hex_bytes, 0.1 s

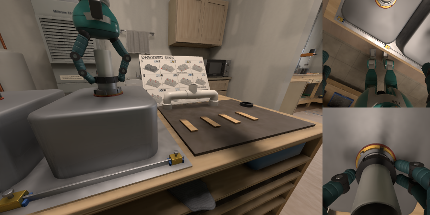R -143 21 294, -1 100 0, -87 -1 -49, 54, tips 0 -37 146, 12 34 147, -12 35 146. L -309 -152 107, 0 100 0, 70 0 72, 126, tips 0 75 145, 12 -74 147, -12 -74 147. Base. Head -46 20. Camera 196, 0 34 94, 100 0 0

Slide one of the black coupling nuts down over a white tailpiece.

8018018058037FF8087E88007F380080080E800800812800800800800800800800000800800800800800800800800800800800800800800
